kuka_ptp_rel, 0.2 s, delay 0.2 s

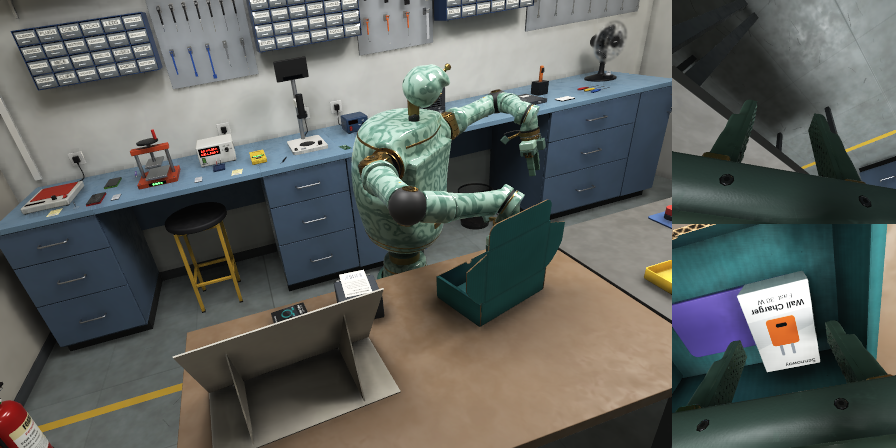R joints 108 49 -109 111 114 -90 112, 470 -232 67, 7 -3 -100, 39 92 0, 76. L joints 117 75 -101 133 120 -103 91, 394 310 151, 20 0 -98, -1 100 0, 51. Torso joints 314. Base. Camera 743 -1231 785, -59 66 -47, 79 60 -14

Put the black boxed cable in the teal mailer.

R: PTP_REL {A1 3.94, A2 2.15, A3 0.01, A4 4.40, A5 3.71, A6 -2.59, A7 2.83}
L: PTP_REL {A1 -0.07, A2 -0.03, A3 -0.01, A4 -0.15, A5 -0.04, A6 0.06, A7 -0.14}
